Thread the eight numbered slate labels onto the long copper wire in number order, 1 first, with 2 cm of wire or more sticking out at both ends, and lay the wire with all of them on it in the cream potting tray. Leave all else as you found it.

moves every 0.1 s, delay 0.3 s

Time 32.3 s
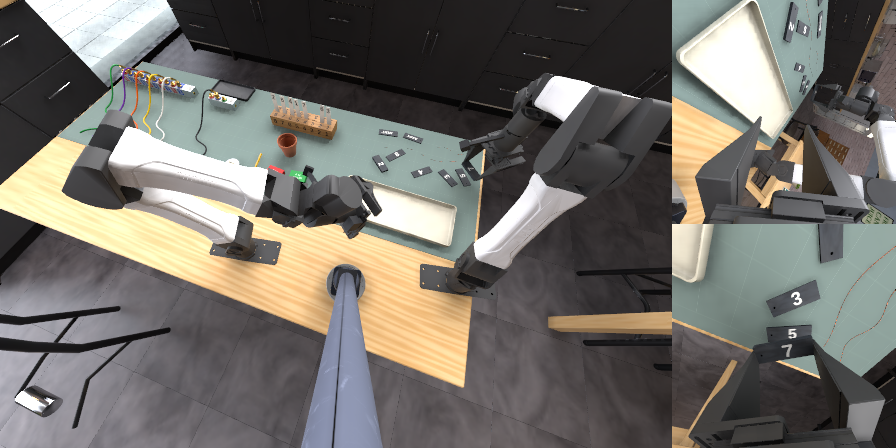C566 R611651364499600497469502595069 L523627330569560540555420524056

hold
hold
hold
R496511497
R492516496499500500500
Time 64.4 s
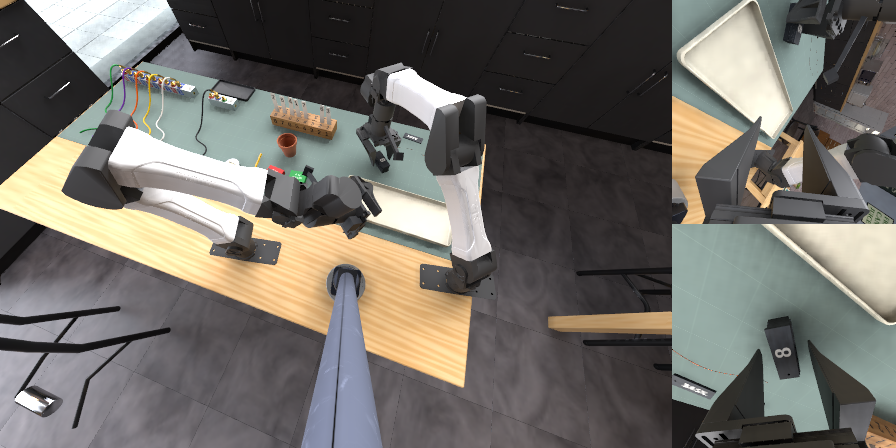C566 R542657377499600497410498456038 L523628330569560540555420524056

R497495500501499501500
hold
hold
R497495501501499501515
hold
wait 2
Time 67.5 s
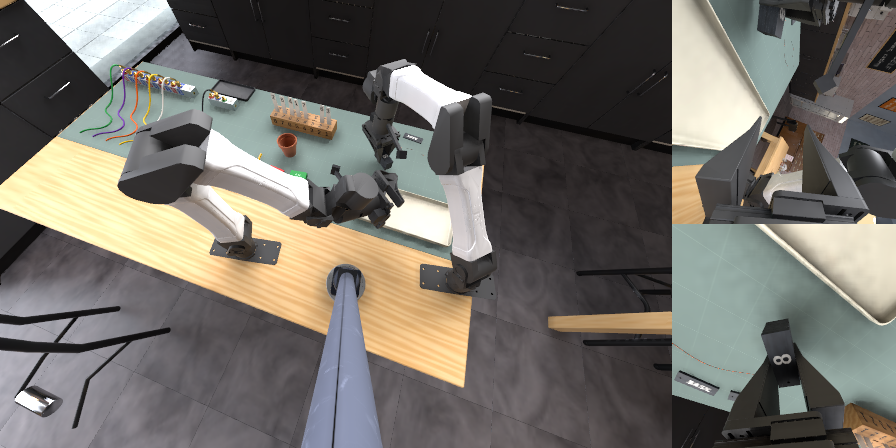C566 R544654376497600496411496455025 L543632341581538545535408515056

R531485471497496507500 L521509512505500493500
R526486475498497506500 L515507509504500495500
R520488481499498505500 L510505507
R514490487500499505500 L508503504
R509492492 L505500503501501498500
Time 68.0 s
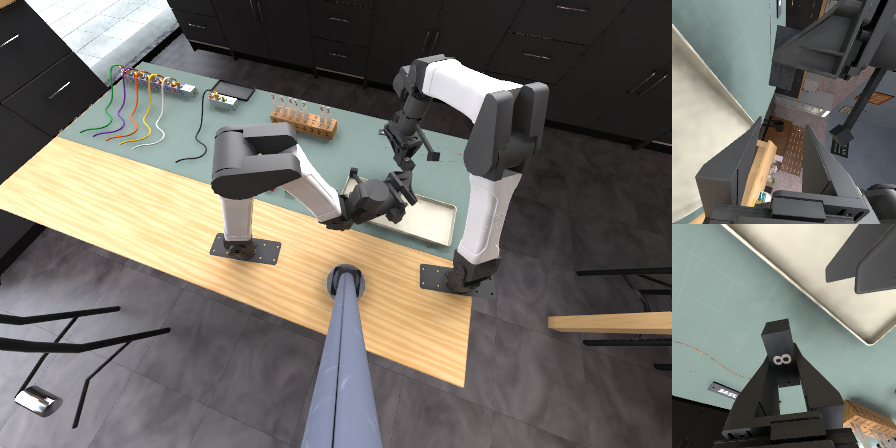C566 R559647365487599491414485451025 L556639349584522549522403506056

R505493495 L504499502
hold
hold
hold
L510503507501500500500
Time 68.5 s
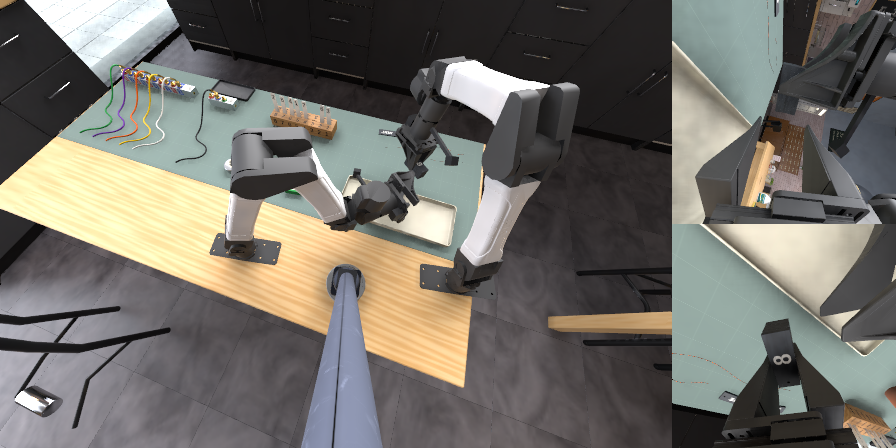C566 R564645360484598490415481450025 L558641350585520549520402505056

L518506512500500501500
L523506515500500502500
L523505514
L521505513
L518507511
L515508510
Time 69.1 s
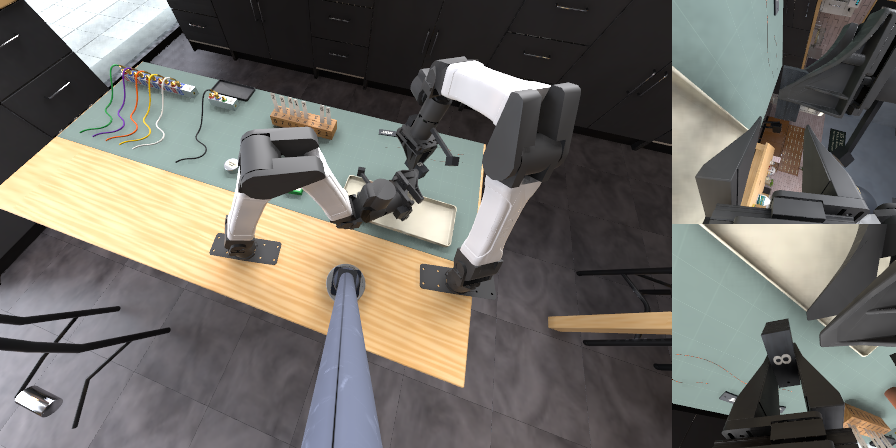C566 R564645360484598489415481450025 L562642353585520549521402505056

L513507509
L510506507
L508505505
hold
hold
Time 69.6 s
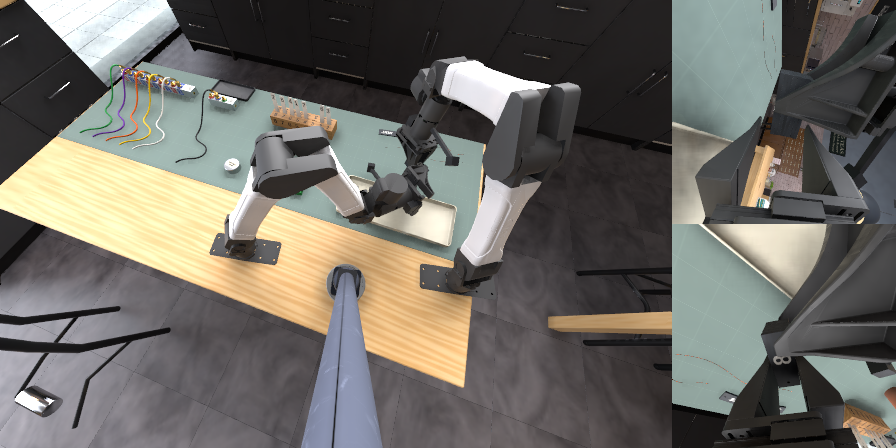C566 R564645360484598489415481450025 L569643357585521549521402505056

hold
L502505502501501502467
hold
hold
hold
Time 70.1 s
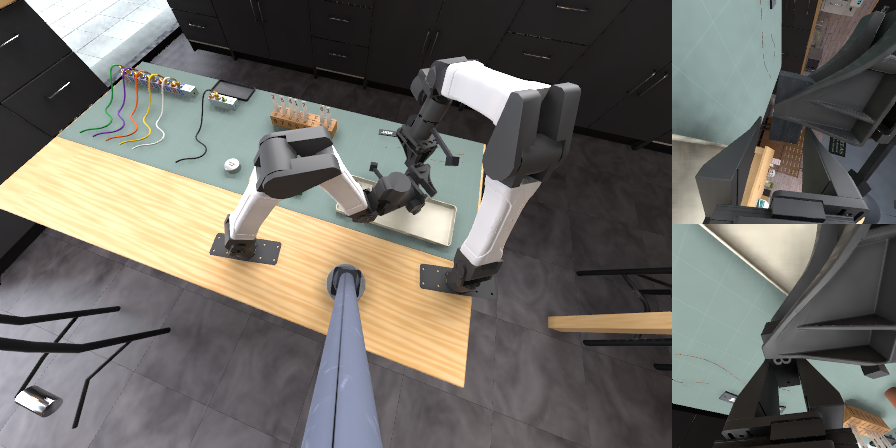C566 R564645360484598489415481450025 L571643358585520549521402505056

L501505501500500501500
hold
hold
hold
hold
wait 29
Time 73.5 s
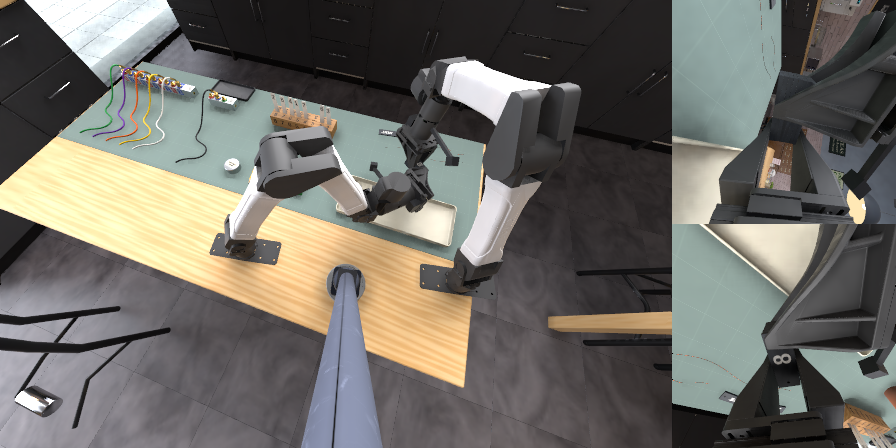C566 R564645360484598490415481450025 L571643358585520549520402505030

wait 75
R500500500500500500500
hold
hold
hold
hold
R500500500500500500525
hold
L501504501
hold
R498499503
R493496510499500500500
R488492520498501500500
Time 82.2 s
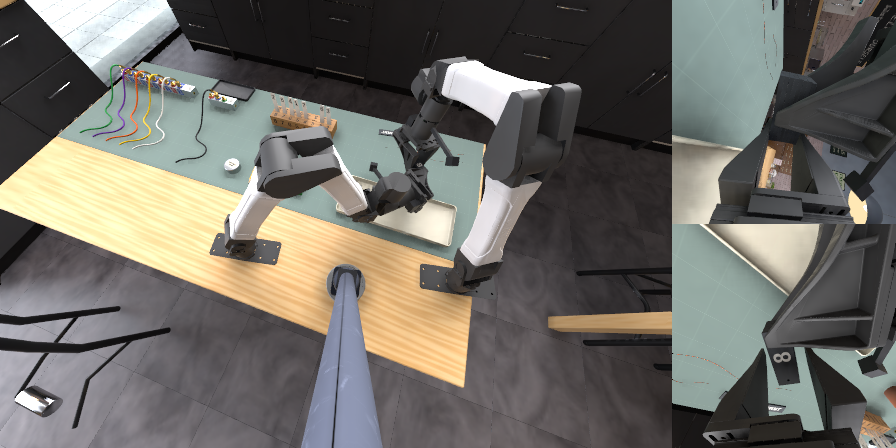C566 R564645360484598490415481450050 L571644358584522549522403505030

R482489531
R483491535498510498500
R490497534498530495500
R497504530497549492500
R499508528496560492500
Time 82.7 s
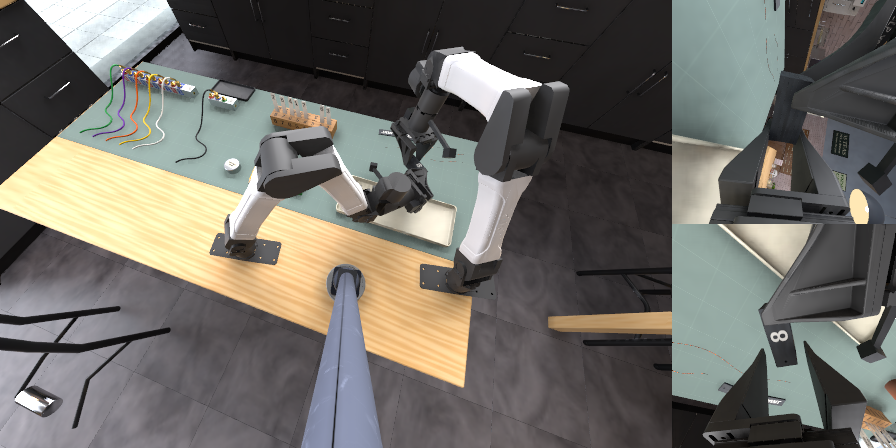C566 R560642368484598489415481451050 L571644358584522549522403505030

R501511529496564492500 L493492495501500498500
R502513530496565492500 L473477482501500494500
R502516529495564492500 L455467476497497492500
R501518529495564492500 L452463477488494492500
R500520530496563492500 L462463488480490491500
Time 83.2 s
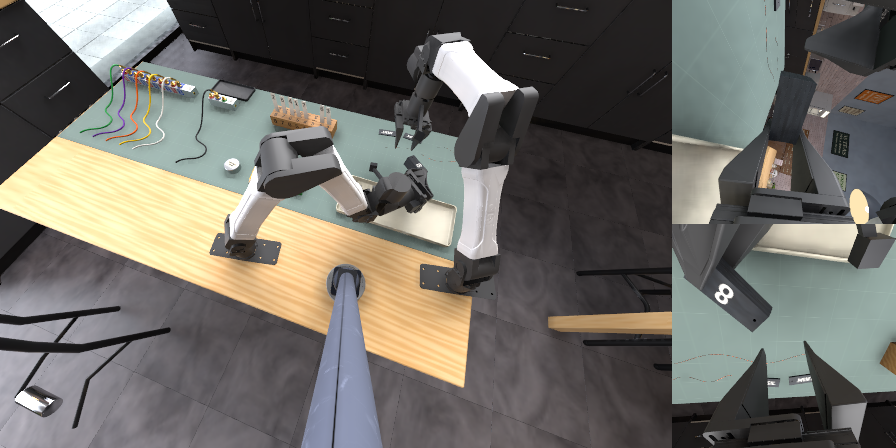C566 R558643380488599496403490523050 L569645357584523549523403506030

R497520532498563493500 L472467500475488491500
R496522530499557493500 L478474505472487493500
R498526522498545494500 L479482507470486495500
R500527511497530495500 L480484510469483496500
R500523504497516497500 L481482510469481495500
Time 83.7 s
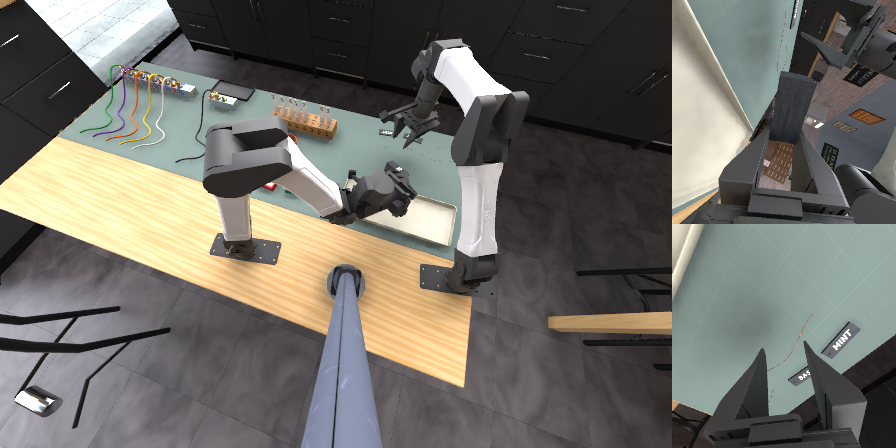C566 R556649391495600497453501588050 L553638351581530551517406528030

R499518500 L482480509468479493500
L482480508466476493500
L481484508464473494500
L479491508462468495500
L476495508461464496500
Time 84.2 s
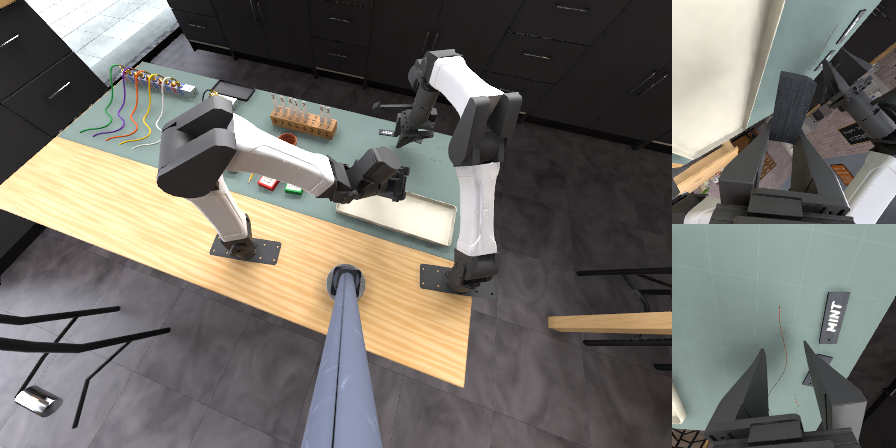C566 R556655397499600497495503600050 L542639352568554549504430572030

L475498508460460497500
L475500507459457498500
L474501506460454499500
L474501505462452501500
L475500504464451502500
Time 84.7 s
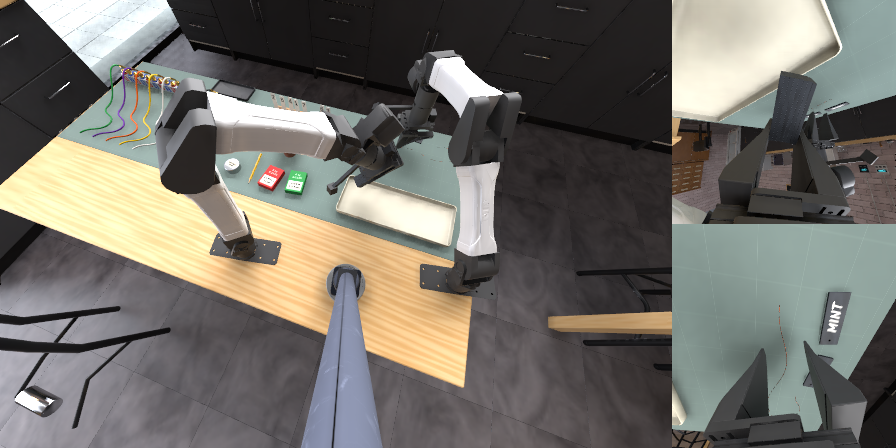C566 R556656397499600497495503600050 L530640354547581536456485589030

L477500504465450503500
L478501503466449504500
L478502503467449506500
L478503502468448508500
L480503502470450509500
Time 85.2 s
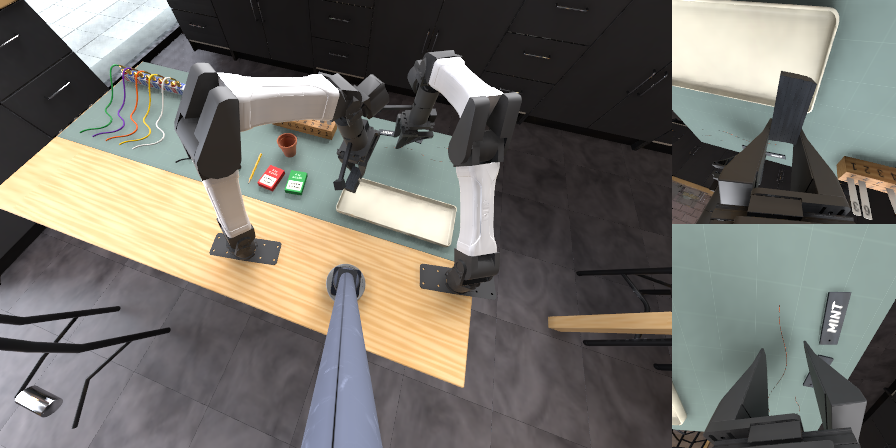C566 R556656397499600497495503600050 L517642355525596511408519535030

L483501502474455508500
L488499502479464506500
L494497502486475503500
L498497502491485501500
L501497501
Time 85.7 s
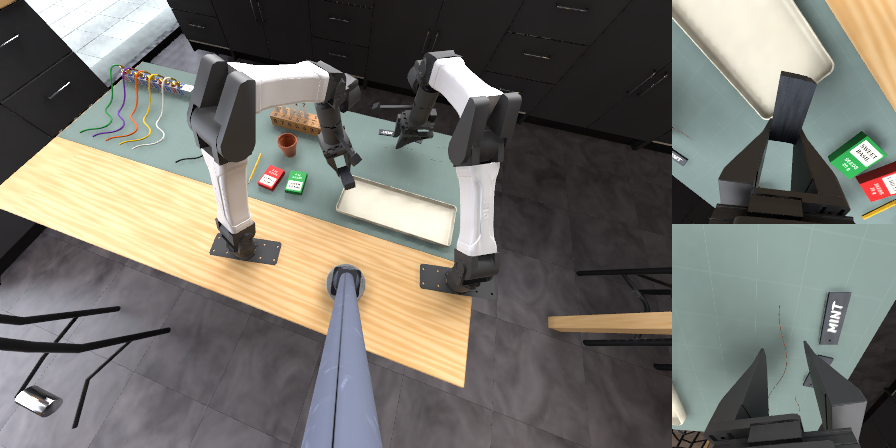C566 R556656397499600497495503600050 L508645355514598485407508465030

hold
hold
hold
hold
hold
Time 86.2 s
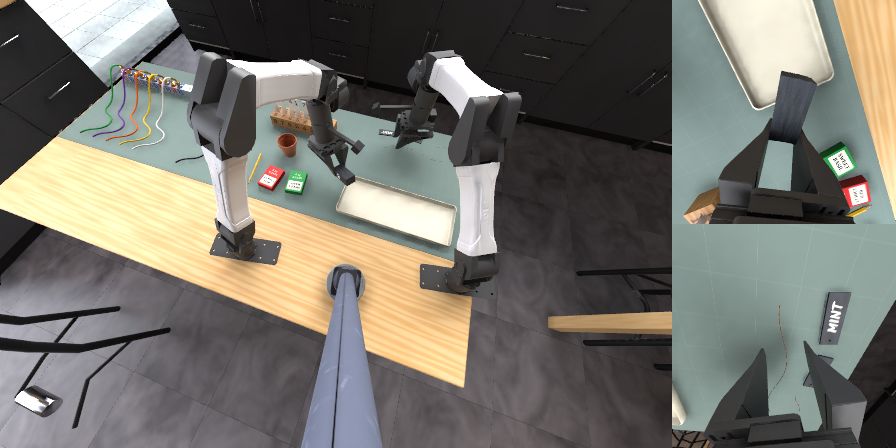C566 R556656397499600497495503600050 L505645356514596477416499445030

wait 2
R499507499500499500468
R499507500502498500500
R499508500
R499505500503498500500
R499501501
R500501501
R499501502
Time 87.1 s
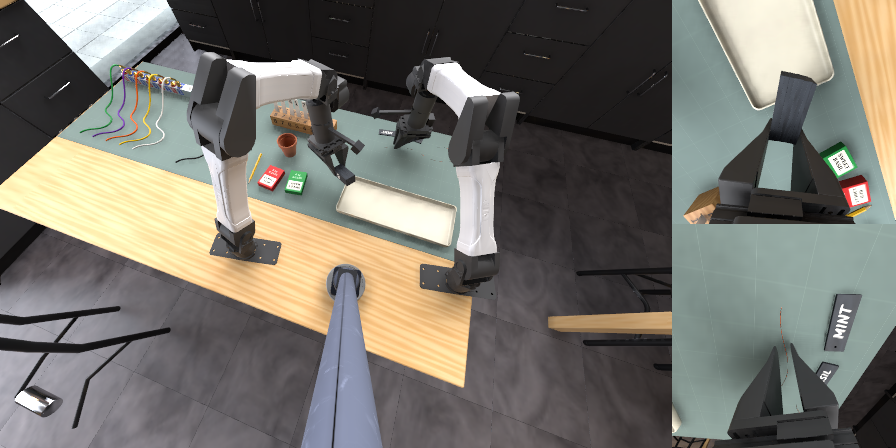C566 R556660396499600496494504600018 L505645356514596477416499445030

R499502501
R500503501
hold
R499504501501499500500
hold
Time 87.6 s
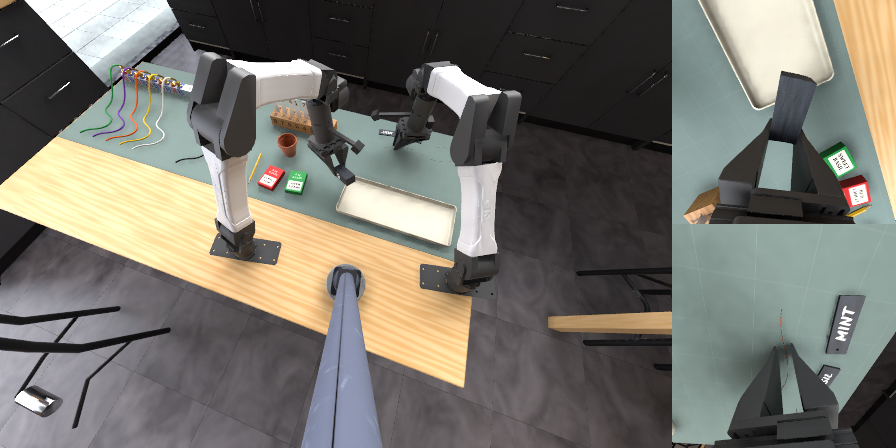C566 R556661396499600498494502600018 L505645356514596477416499445030

hold
hold
hold
R499503501501499500482
hold
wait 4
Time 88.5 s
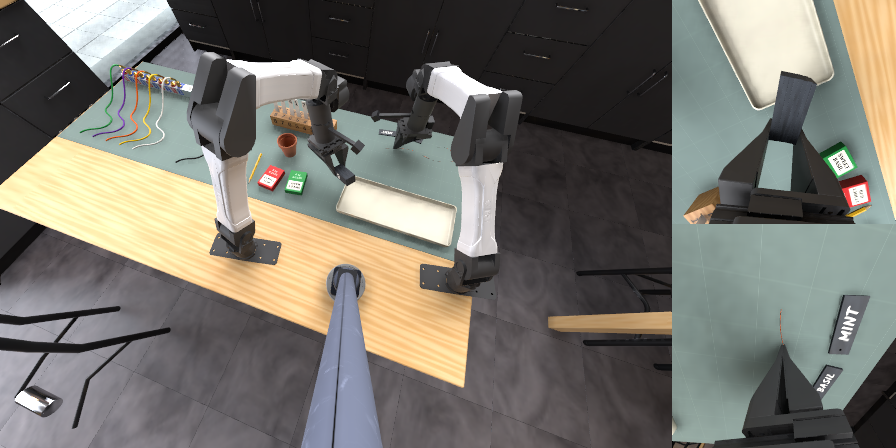C566 R556661395499600497493503600000 L505645356514596477416499445030

R500501504
R502488499502500500500
R503472493502501500500
R504460487
R505454484502500501500
R502458484507497503500
R499465486512494505500
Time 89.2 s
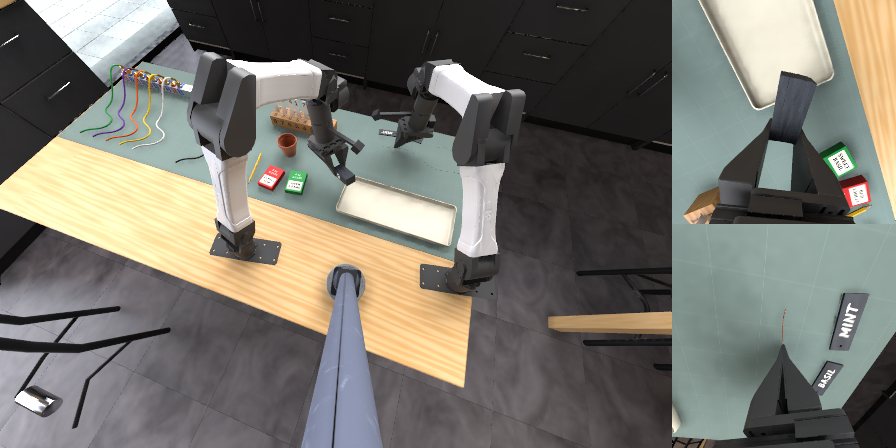C566 R557658394499600497493503600000 L505645356514596477416499445030

R495474485516492506500
R493480486519490507500
R492484484520488507500
R490485483522487507500
R490486482524486506500
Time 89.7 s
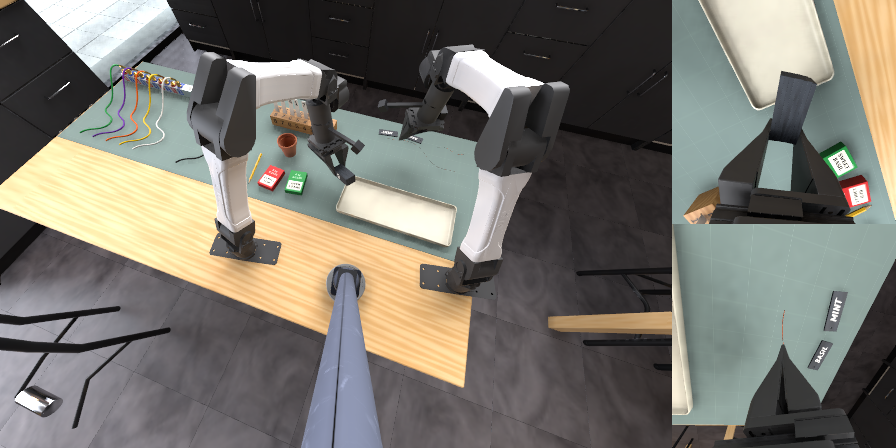C566 R556643388492599514485485598000 L505645356514596477416499445030

R489488481526485506500
R488490480527484505500
R487493480528483505500 L504497499
R488496479528484504500 L511498503
R488498479528484503500 L520499507498500499500
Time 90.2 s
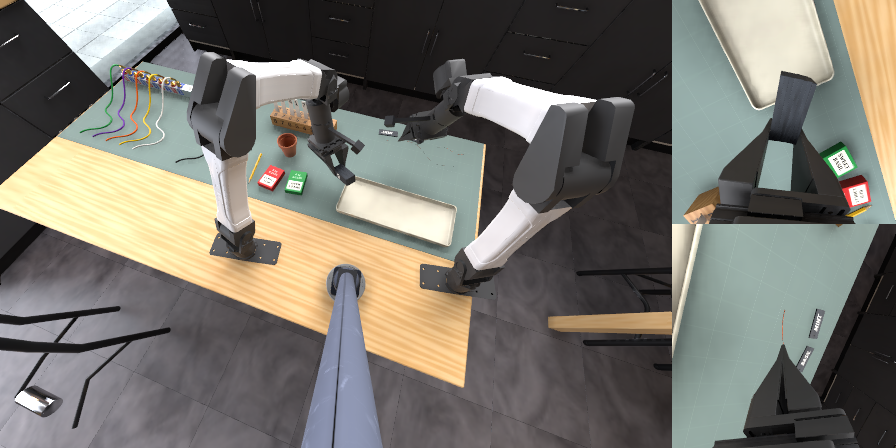C566 R552638381477587544470451582000 L505645356514596477416499445031

R489500479528485501500 L527499512
R489501481526486501500 L530499512498500498500
R490503483523488500500 L529500511
R490505484519491500500 L527500511
R490509487513494500500 L523500510
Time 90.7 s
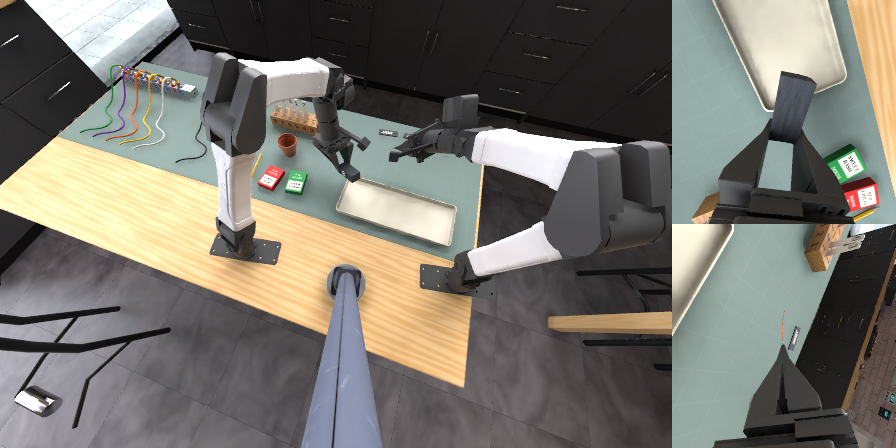C566 R549638374463566566460425552000 L511646359513596476416498445031

R491513490506498501500 L519499507
R493511494 L514498503
R495509496 L511497501
R497508497 L508497499
hold
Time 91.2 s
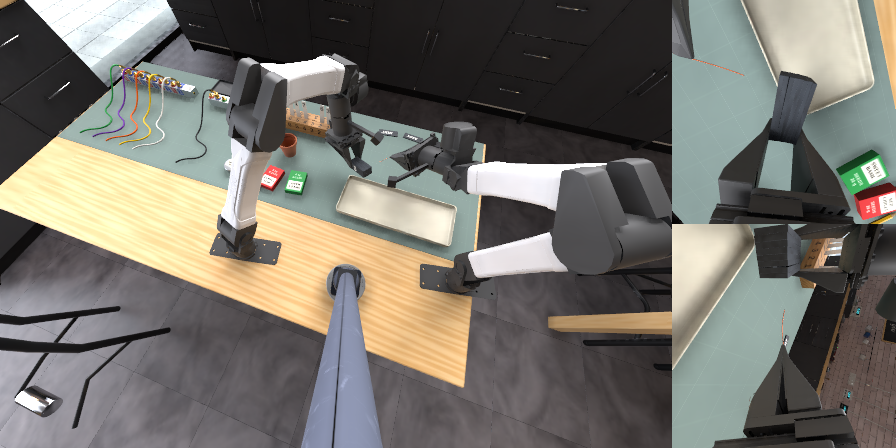C566 R545641369457551574457416532000 L519647364513596476416498445031

hold
hold
hold
hold
hold
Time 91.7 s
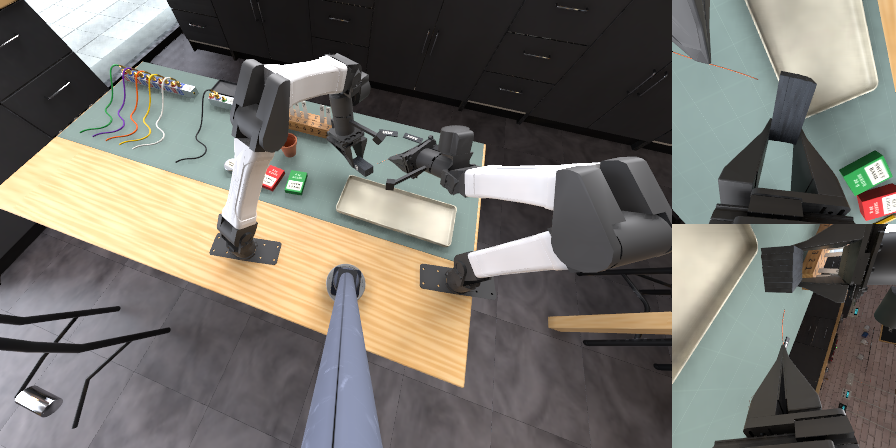C566 R545642369456550575457416532000 L520647365513596476416498445031

hold
hold
hold
hold
hold
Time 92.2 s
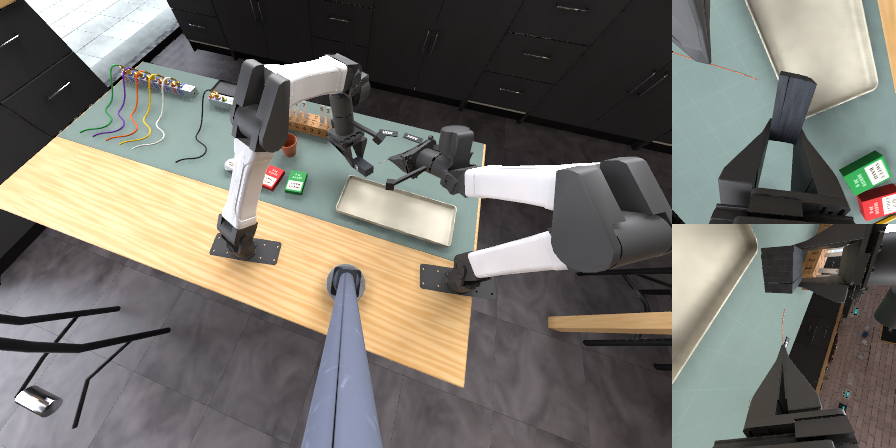C566 R545642369456550575457416532000 L520647365513596476416498445031

hold
hold
hold
hold
hold
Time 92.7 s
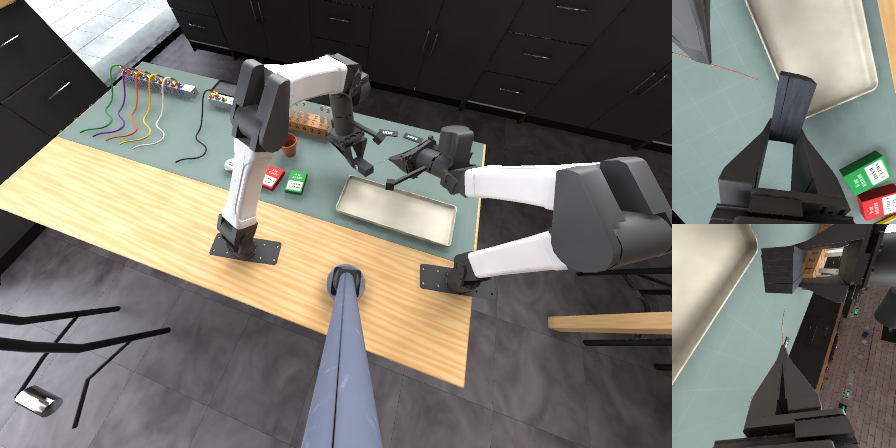C566 R545642369456550575457416532000 L520647365513596476416498445031

hold
hold
hold
hold
hold
hold
